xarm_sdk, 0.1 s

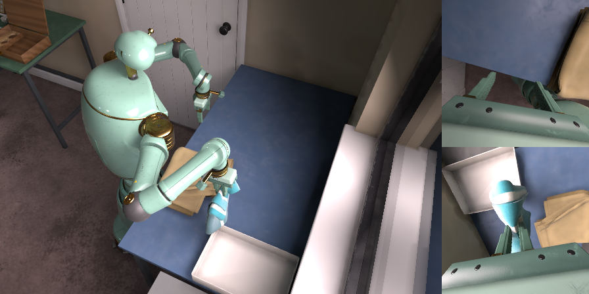R 174 -524 308, 6 -8 -100, -59 80 -10, 15. L 367 -18 150, 0 -1 -100, -76 -65 0, 81. Base. Camera -146 -1085 1338, 31 55 -77, 87 -50 0
right.set_servo_cartesian([174.2, -524.1, 308.0, -174.3, -0.2, -143.7])
right.set_gripper_position(119)
left.set_servo_cartesian([367.1, -18.4, 150.0, 179.7, -0.2, -49.8])
left.set_gripper_position(623)
base.move(0.0, 0.0, 0.0)

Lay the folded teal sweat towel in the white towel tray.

right.set_servo_cartesian([174.1, -524.6, 307.9, -174.2, -0.2, -143.6])
right.set_gripper_position(91)
left.set_servo_cartesian([366.9, -18.8, 150.1, 179.7, -0.2, -49.8])
base.move(-7.6, -4.9, 0.0)
